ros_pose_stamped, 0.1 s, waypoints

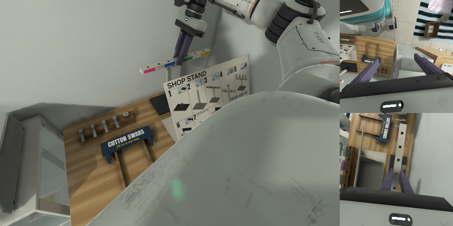R 500 -488 251, 10 33 -94, 96 -28 0, 24. L 329 174 462, 0 0 -100, 0 100 0, 128. Base. Head -46 50. Camera 124 -55 574, 45 -46 -76, -72 -70 0
right_pose: {position: {x: 0.5003, y: -0.4885, z: 0.2506}, orientation: {x: -0.789, y: -0.590, z: -0.138, w: 0.103}}
right_gripper: {position: 0.0236}
left_pose: {position: {x: 0.3290, y: 0.1744, z: 0.4619}, orientation: {x: 0.000, y: 1.000, z: 0.000, w: 0.000}}
left_gripper: {position: 0.1280}
base: {forward: 0.0000, left: 0.0000, turn_left: 0.000}
head: {pan: -0.797, tilt: 0.867}

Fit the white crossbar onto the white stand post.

right_pose: {position: {x: 0.5320, y: -0.4713, z: 0.2486}, orientation: {x: -0.779, y: -0.590, z: -0.186, w: 0.097}}
right_gripper: {position: 0.0000}
left_pose: {position: {x: 0.3292, y: 0.1749, z: 0.4622}, orientation: {x: 0.000, y: 1.000, z: 0.000, w: 0.000}}
base: {forward: 0.0002, left: 0.0001, turn_left: 0.000}
head: {pan: -0.792, tilt: 0.865}
